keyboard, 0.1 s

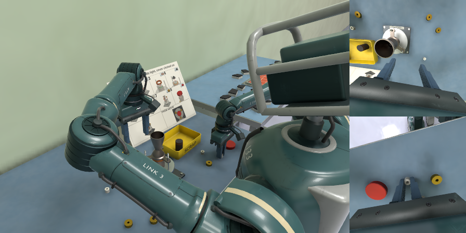R 190 656 820, 0 100 0, -64 0 -77, 14. L -125 459 673, 0 100 0, -75 0 -66, 63. Base. Camera 672, 0 50 86, 100 0 0

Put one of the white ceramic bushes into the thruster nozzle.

R> a3 r14 s2 x6 L> a10 f3 s3 q4 x35
